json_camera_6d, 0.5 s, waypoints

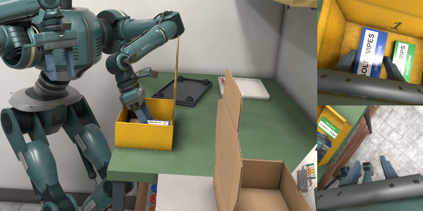R -269 -86 1169, 14 98 16, -66 21 -72, 49. L -35 52 1331, 42 87 26, -8 32 -95, 72. Base. Camera 1293, 5 -95 -32
{"right": {"position": [-0.269, -0.086, 1.169], "rotation": [0.741, 0.003, -0.672, -0.658, 0.209, -0.724], "gripper": 0.049}, "left": {"position": [-0.035, 0.052, 1.331], "rotation": [0.903, -0.381, -0.200, -0.076, 0.316, -0.946], "gripper": 0.072}, "base": [0.000, 0.000, 0.000]}

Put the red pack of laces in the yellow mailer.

{"right": {"position": [-0.269, -0.086, 1.169], "rotation": [0.741, 0.003, -0.672, -0.658, 0.208, -0.724], "gripper": 0.049}, "left": {"position": [-0.033, -0.022, 1.323], "rotation": [0.904, -0.381, -0.193, -0.069, 0.315, -0.947], "gripper": 0.073}, "base": [0.000, -0.001, 0.001]}
